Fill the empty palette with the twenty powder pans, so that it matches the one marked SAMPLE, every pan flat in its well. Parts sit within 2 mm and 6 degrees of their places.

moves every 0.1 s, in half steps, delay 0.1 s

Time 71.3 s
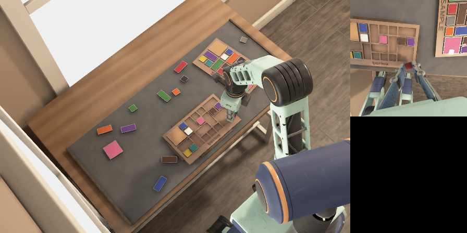C564 R523871424501600500551500586023e546729377

R412506438500534500500
R422512444498532502500
R436516454498528502500
R460516471498518502500
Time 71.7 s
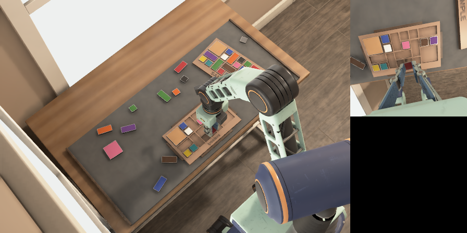C564 R505872411501600500570499571023e537729373

R481512487498510502500
R495506497
hold
hold
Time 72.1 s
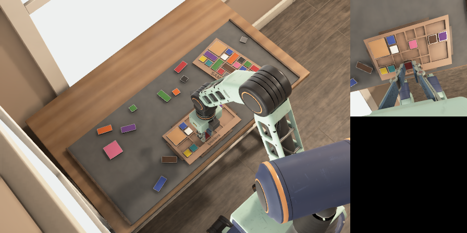C564 R501874409500600499575500566023e533731373

R500508500
R500514500
R500514500
R500510500
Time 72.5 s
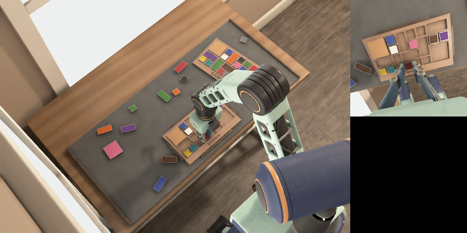C564 R501876409500600499575500566023e533731374

hold
hold
hold
R500500500502500500510
R500500500502500500509
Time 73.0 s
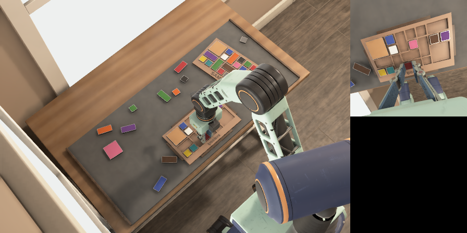C564 R501877409500600500575500566023e532732375

R500500500500500500500
hold
hold
hold
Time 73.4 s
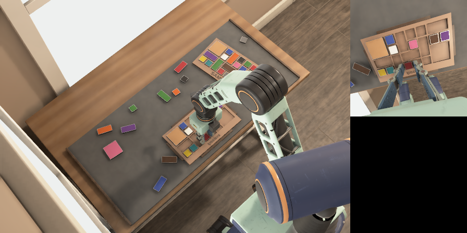C564 R501877408500600500575500566033e532732375

R500494500
R496486501500502500530
R478478502500506500500
R456476507500508500500
R431482510500512500500
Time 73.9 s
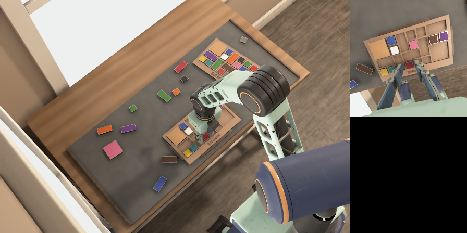C564 R499874409500600500576500565045e532731373

R409490514500518500500
R397498515500520500500
R395500515500520500500e436532507
R397500515500518500500e438534504
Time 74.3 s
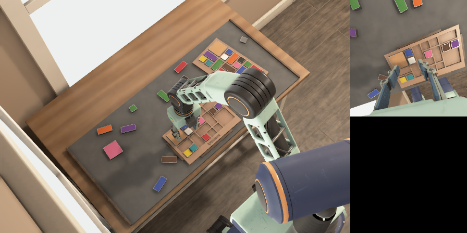C564 R481872412501600500584499555063e523735374

R397500516500518502500e442536505
R397500516500520502500
R397500516500520502500
R395500515500518502500
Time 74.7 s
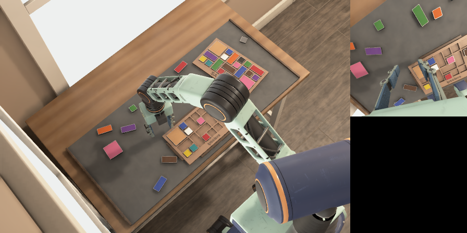C564 R458872416501600500591499542063e510743375

R399504516500518502500
R411506514500518502500
R427510511502516502500
R455508507502510502500
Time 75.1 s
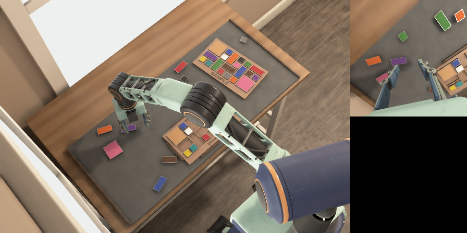C564 R436873419501600499596499529063e497755377

R478506504
R493502504500502502500
R498502500
hold
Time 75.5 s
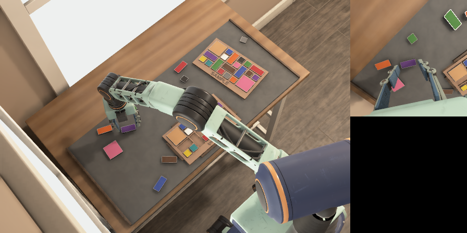C564 R430874420501600500597499524063e493760377

hold
R502512500
R502524500
R500524500
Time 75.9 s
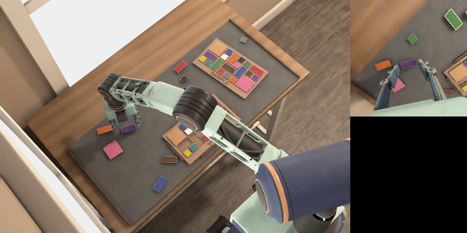C564 R430875420501600500597499524063e493761377

R498514500
R500506500
hold
hold
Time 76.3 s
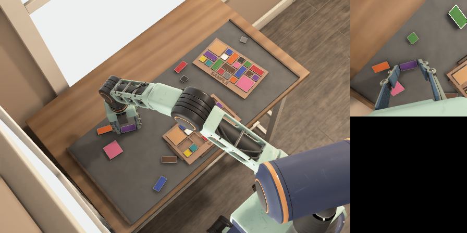C564 R430879420501600500597499524063e492762378

hold
R500500500500500500487
hold
hold
hold
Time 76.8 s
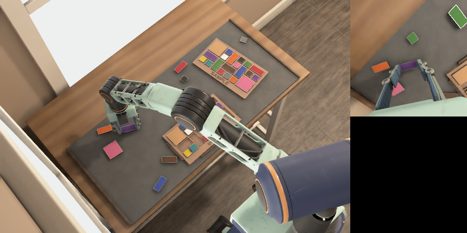C564 R430879420501600500597499524053e492762378

hold
R500500500500500500494
hold
hold
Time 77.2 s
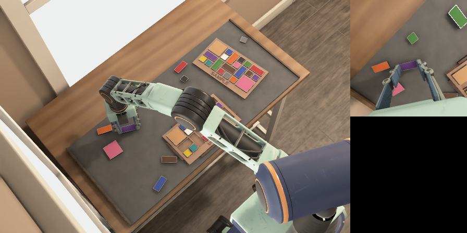C564 R430879420501600500597499524053e492762378

R500490500
R504478499500498500500
R519466494500494500500
R538462486500490500500
R561472480500484500500
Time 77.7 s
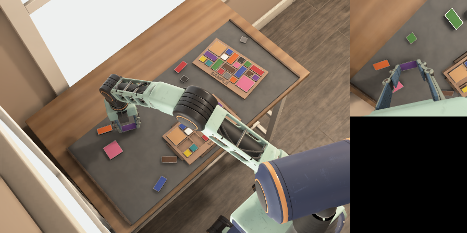C564 R432875419500600500597499526053e494759377

R578486474500480500500
R590494470498478498500
R592498469500476498500
R590500470500476498500
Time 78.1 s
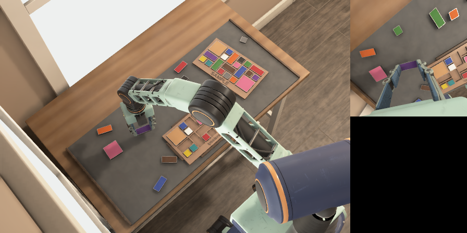C564 R448870414500600500592500539053e505746374

R589500468500478498500
R592504469500478498500
R588508470498478498500
R578512474498480498500
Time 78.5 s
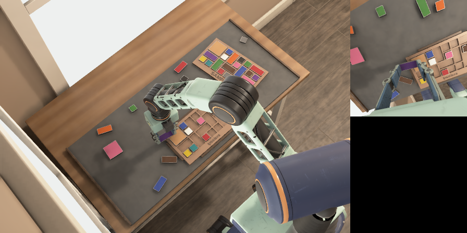C564 R468871407500600501584500555053e517737370

R563516479500482498500
R540516486500488498500
R519512494500494498500
hold
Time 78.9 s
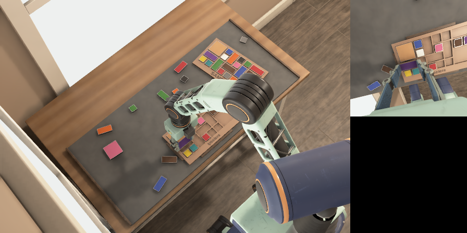C564 R481874402500600500576500565053e524733370

hold
hold
hold
R500508498
R500516498
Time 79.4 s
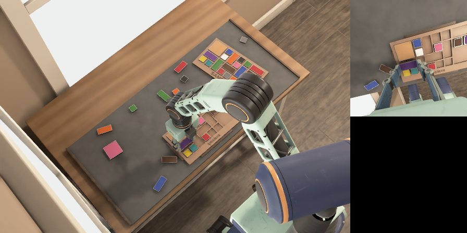C564 R482874402501600500575500566053e524733370

R500516500
R500510500
R500504500
hold
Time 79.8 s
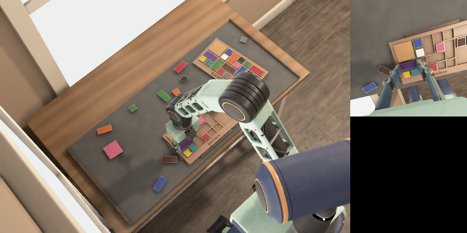C564 R482877402501600500575500566053e522734371

hold
R500500500500500500510
R500500500500500500509
hold
hold
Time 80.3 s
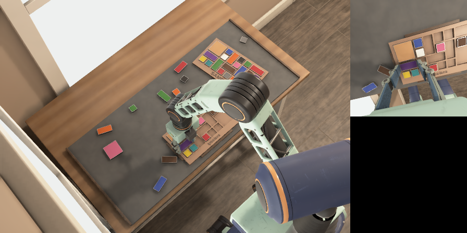C564 R482877402501600500575500566061e522735371

hold
hold
R500494500
R496486501
R480480500
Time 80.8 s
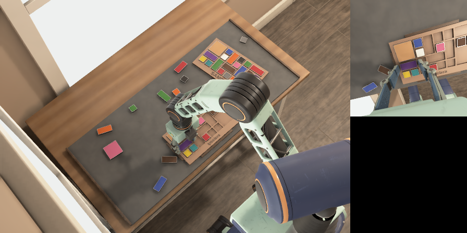C564 R482876402500600500575500566062e522734371

R461478498500502500500
R436484495500504500500
R415490495500504500500
R407496496500504500500
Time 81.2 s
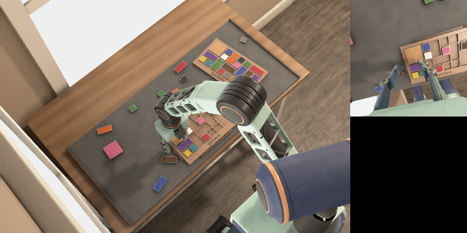C564 R471872401500600500576500564062e520735369

R405498496500506500500
R405500495500506502500
R405500495500504502500
R405500495500504502500
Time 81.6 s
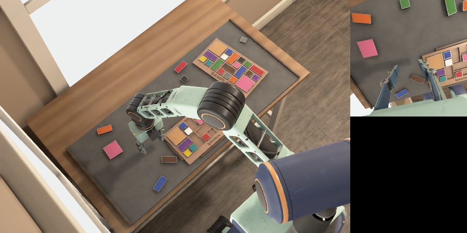C564 R451872400501600500579499562062e509741369

R403500495500506502500
R405502496500506502500
R407504496500504502500
R418506496500504502500
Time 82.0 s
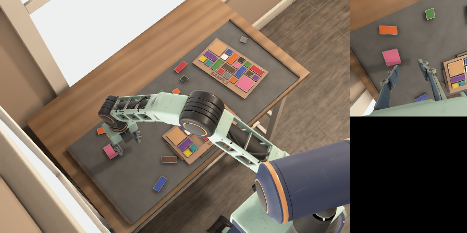C564 R430872400501600500581499558062e497751369

R432508497500504502500
R457508500
R480506500
R494502499
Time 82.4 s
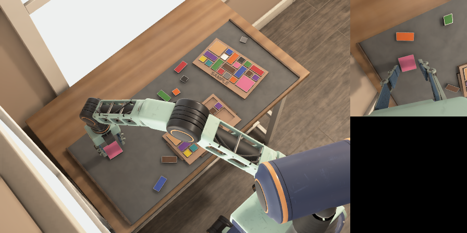C564 R417874399501600500582499557062e489762370

hold
hold
hold
R500512500
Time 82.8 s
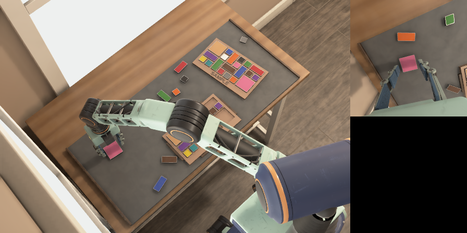C564 R417874399500600501582499557062e488762370

R500524500
R500524500
R500516500
hold
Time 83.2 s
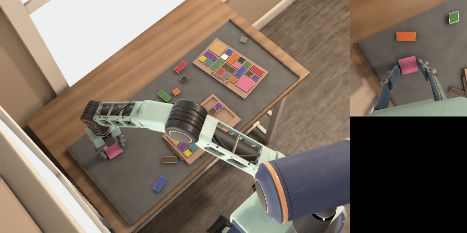C564 R417878399500600500582499557062e487764370

R500502500500502500500
hold
hold
R500500500500500500487
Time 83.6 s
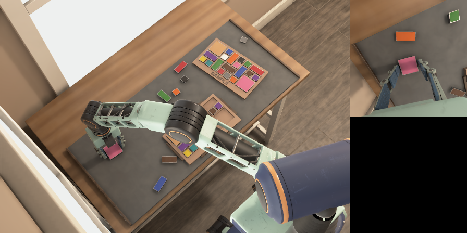C564 R417879399500600500583499556062e487764370

hold
hold
hold
hold
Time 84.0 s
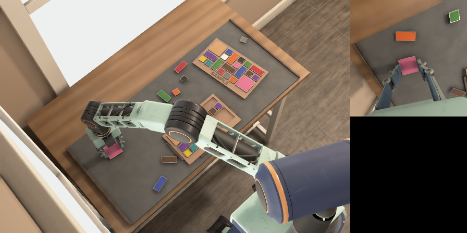C564 R417879399500600500583499556053e487764370

R500500500500500500494
hold
hold
R500490500
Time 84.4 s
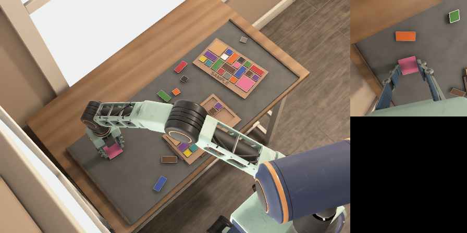C564 R417879399500600500583499556053e487764370

R504478501
R522466506500498500500
R544462514
R567470521498498500500
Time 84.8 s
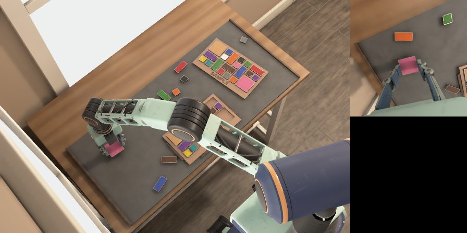C564 R420874400500600501582500557053e489761370

R587484527498496498500
R597496527500496498500
R600500529
R600500529500496498500
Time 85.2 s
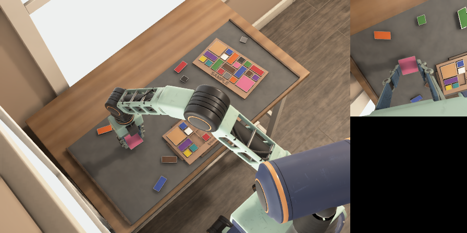C564 R439871406500600500581500559053e501749372

R600500531500496498500
R600500531500496498500
R600500529
R600500529500498498500
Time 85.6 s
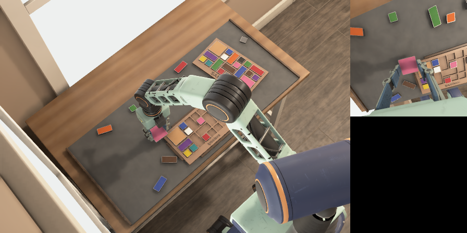C564 R461870412500600500579500561053e512741374

R600500529500496498500
R600500531
R600500531500496498500
R600500529
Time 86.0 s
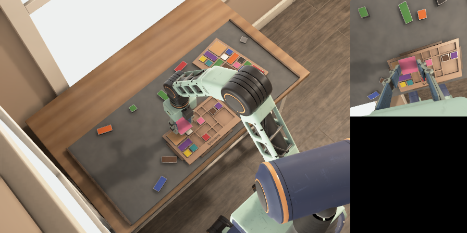C564 R483870418500600500578500563053e523735376

R600502529502498500500
R600504531502496500500
R598506529500496498500
R585512526
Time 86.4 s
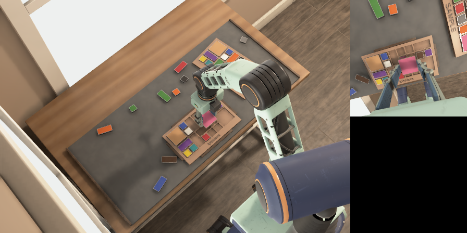C564 R505871425499600500576500565053e534732378

R570516523500498498500
R545516513
R522512506
hold
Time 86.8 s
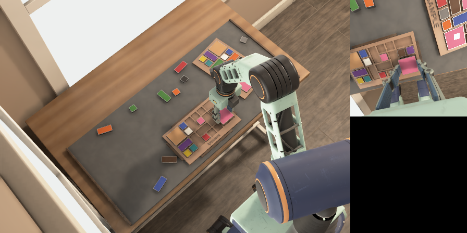C564 R518874428500600499575500566053e539732381

R500502500
hold
R500500500
R500500500
R500506500
R500514500
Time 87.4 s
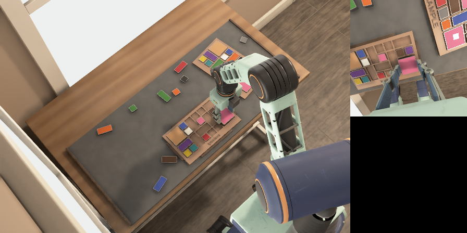C564 R518875429501600500575500566053e539733382

R500514500
R500510500
hold
hold
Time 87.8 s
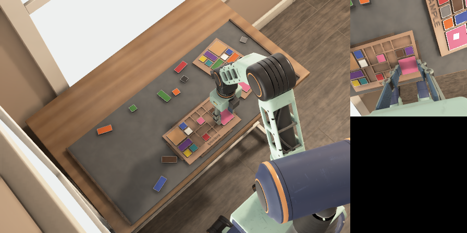C564 R519877429501600500575500566053e538734384

hold
R500500500500500500510
R500500500500500500509
hold
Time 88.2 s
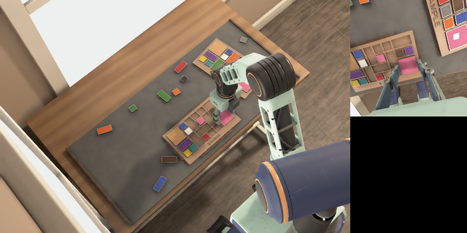C564 R519877429500600500575500566059e538734384

hold
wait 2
R498494500
R496486503
R489480516500498500500
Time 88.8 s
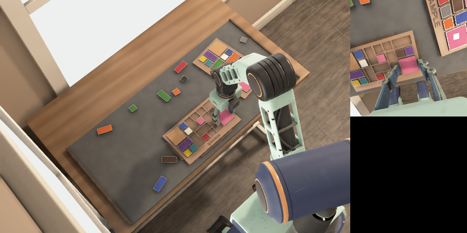C564 R518876429501600500575500566062e538734384

R476478535
R460484555500496500500
R449492569500494500500
R442496579500494500500
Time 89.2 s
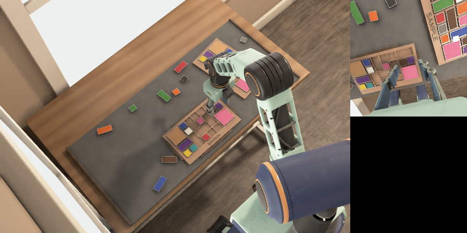C564 R512873438501600500574500568062e537735385

R441498581500494500500
R441500581
R443500581502496502500
R443500581502494502500
